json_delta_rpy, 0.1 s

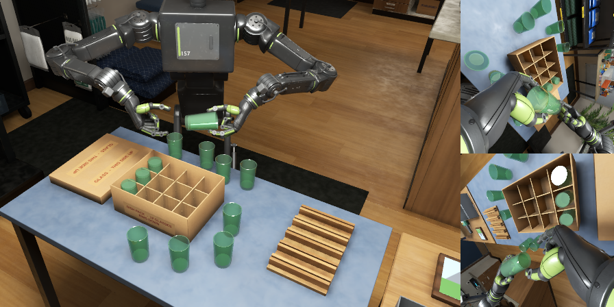R 473 -97 266, 3 99 -11, 34 -11 -93, 43, tips 15 7 124, 15 86 125, 6 43 74, -10 40 66, -22 39 59. L 470 52 265, -1 -99 -11, -56 -9 82, 47, tips 14 -12 124, 23 -76 125, 6 -73 125, -10 -42 56, -22 -41 51. Base. Camera 1606 72 981, -80 3 -60, 2 100 3

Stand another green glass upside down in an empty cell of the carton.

{"right": {"position": {"x": 1.4, "y": 1.4, "z": 0.1}, "rotation": {"roll": 0.7, "pitch": -0.2, "yaw": 0.0}}, "left": {"position": {"x": 0.2, "y": -1.9, "z": -0.2}, "rotation": {"roll": -0.6, "pitch": 0.3, "yaw": -0.1}, "grip": 0.33}}
